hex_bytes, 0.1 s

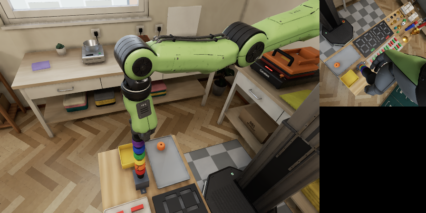R -46 391 343, -33 81 49, 44 59 -68, 50, tips 15 14 125, 24 79 125, 7 79 125, -10 40 65. Base. Camera 815, 3 69 72, 100 -5 0

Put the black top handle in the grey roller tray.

7F58028087FA953A5B7D0800800800800800800800800800800800800800800800
